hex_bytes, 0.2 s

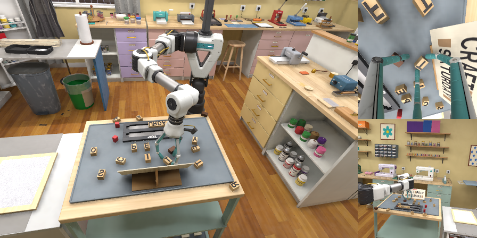R 1 696 571, -8 99 -11, -57 -14 -81, 51, tips 0 -32 199, 28 16 199, -28 16 200. Base. Camera 721, 4 63 78, 100 -6 0

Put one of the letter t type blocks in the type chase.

80080D803800800800B5E8008218007E57F18008227F3800800800800
